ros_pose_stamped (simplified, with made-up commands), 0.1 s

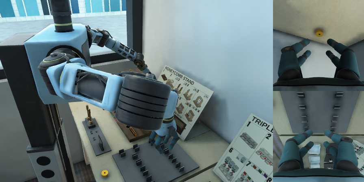R 393 -199 162, 0 0 -100, 95 32 0, 28, tips 19 -22 131, 19 22 131, -19 22 131, -19 -22 131. L 489 596 82, 35 35 -87, -70 71 0, 43, tips 19 29 131, 19 -30 131, -19 -30 131, -19 30 131. Base. Camera 203 -738 717, 13 87 -48, 99 -15 0
right_pose: {position: {x: 0.3929, y: -0.1992, z: 0.1625}, orientation: {x: 0.584, y: 0.811, z: 0.001, w: 0.002}}
right_gripper: {position: 0.0275}
right_thumb: {thumb_x: 0.0186, thumb_y: -0.0216, thumb_z: 0.1310}
right_index: {index_x: 0.0186, index_y: 0.0221, index_z: 0.1310}
right_middle: {middle_x: -0.0186, middle_y: 0.0217, middle_z: 0.1311}
right_ring: {ring_x: -0.0186, ring_y: -0.0217, ring_z: 0.1309}
left_pose: {position: {x: 0.4894, y: 0.5964, z: 0.0823}, orientation: {x: -0.365, y: 0.896, z: 0.098, w: 0.233}}
left_gripper: {position: 0.0430}
left_thumb: {thumb_x: 0.0188, thumb_y: 0.0294, thumb_z: 0.1309}
left_index: {index_x: 0.0186, index_y: -0.0298, index_z: 0.1313}
left_middle: {middle_x: -0.0186, middle_y: -0.0297, middle_z: 0.1313}
left_ring: {ring_x: -0.0186, ring_y: 0.0297, ring_z: 0.1312}
base: {forward: 0.0000, left: 0.0000, turn_left: 0.000}

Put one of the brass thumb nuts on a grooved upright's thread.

right_pose: {position: {x: 0.3929, y: -0.1992, z: 0.1621}, orientation: {x: 0.584, y: 0.811, z: 0.001, w: 0.001}}
right_index: {index_x: 0.0186, index_y: 0.0220, index_z: 0.1310}
right_middle: {middle_x: -0.0186, middle_y: 0.0222, middle_z: 0.1310}
right_ring: {ring_x: -0.0186, ring_y: -0.0213, ring_z: 0.1308}
left_pose: {position: {x: 0.4960, y: 0.6092, z: 0.0572}, orientation: {x: -0.391, y: 0.883, z: 0.107, w: 0.236}}
left_gripper: {position: 0.0426}
left_thumb: {thumb_x: 0.0188, thumb_y: 0.0297, thumb_z: 0.1309}
left_index: {index_x: 0.0186, index_y: -0.0299, index_z: 0.1313}
left_middle: {middle_x: -0.0186, middle_y: -0.0297, middle_z: 0.1312}
base: {forward: -0.0001, left: 0.0001, turn_left: 0.000}
